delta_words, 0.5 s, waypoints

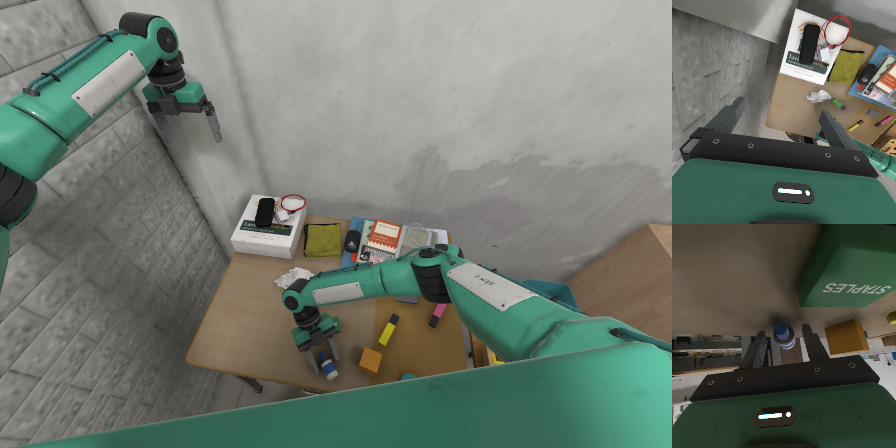R -27 838 192, 34 71 -62, 87 0 48, 53. L -348 385 595, -1 100 0, 100 1 -6, 110. Base. Head -8 50. Camera 859, 0 77 63, 100 0 0

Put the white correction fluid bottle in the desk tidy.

R right 1 down 4 near 2 tipaway 0 close 31 L right 0 tipaway 0 B500500500
